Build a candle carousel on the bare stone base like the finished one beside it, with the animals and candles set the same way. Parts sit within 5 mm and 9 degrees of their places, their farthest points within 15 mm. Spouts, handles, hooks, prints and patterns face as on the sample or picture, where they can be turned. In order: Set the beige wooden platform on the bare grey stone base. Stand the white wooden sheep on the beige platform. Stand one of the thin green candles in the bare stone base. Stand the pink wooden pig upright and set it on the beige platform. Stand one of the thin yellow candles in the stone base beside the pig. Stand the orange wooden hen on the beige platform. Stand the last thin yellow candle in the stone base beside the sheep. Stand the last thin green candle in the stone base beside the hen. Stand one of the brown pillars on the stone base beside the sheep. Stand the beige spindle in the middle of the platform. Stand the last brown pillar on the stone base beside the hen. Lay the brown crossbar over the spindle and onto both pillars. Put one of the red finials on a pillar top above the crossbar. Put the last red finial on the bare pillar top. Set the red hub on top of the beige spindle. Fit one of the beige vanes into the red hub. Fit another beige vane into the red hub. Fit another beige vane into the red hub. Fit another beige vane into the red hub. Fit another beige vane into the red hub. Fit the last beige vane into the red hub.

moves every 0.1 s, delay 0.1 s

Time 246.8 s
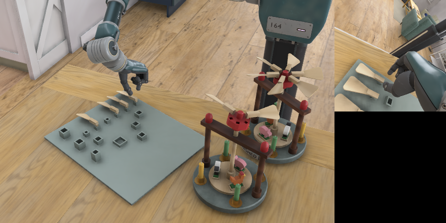C538 R470703536508600496568497574009t515529624i515565625m507543574r490540566l479539560e470624587

hold
hold
R502507500499501501500
R502514500t500503500i500497500
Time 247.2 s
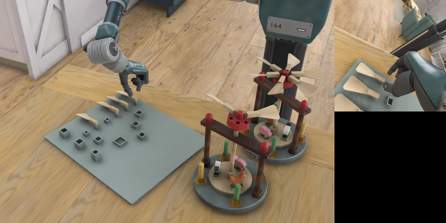C538 R470703536508600495568498574009t515529624i515565625m507543574r490540566l479539560e470624587

R502516500499500501500t500505500i500495500e499505500
R502514500e499505500
R502508501t500504500i501495500e499502501
Rt500504500i500495500e500500501
